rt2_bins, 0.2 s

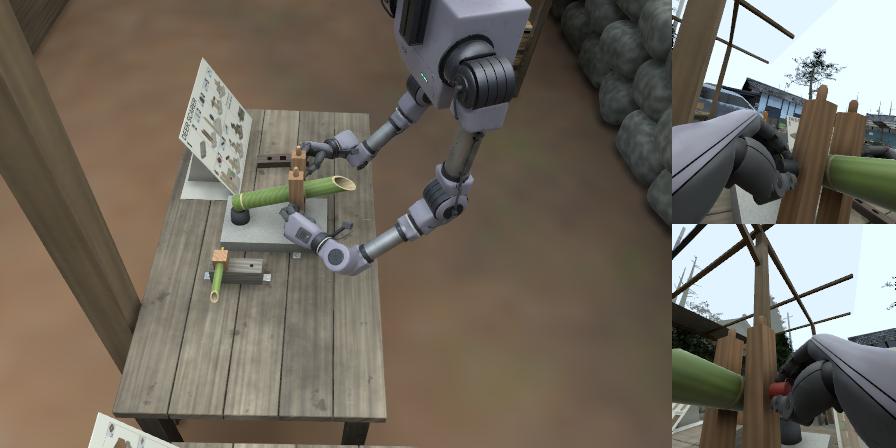R 332 -130 176, 67 68 -29, 59 -26 76, 15, tips 14 32 124, 22 61 125, 5 62 126, -12 43 56, -28 40 51. L 391 23 179, -7 -90 -42, -82 29 -50, 15, tips 14 -30 124, 22 -60 125, 5 -60 125, -12 -43 55, -28 -40 51. Base. Camera 646 1003 1327, -23 -60 -76, -95 31 5

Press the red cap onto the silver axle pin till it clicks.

0 129 131 128 128 128 128 254 129 133 125 128 126 127 128 126 127 128 128 128 128 128 128 127 125 128 128 128 128 253 129 128 128 128 128 128 128 128 128 128 128 128 128 128 128 128 128 128
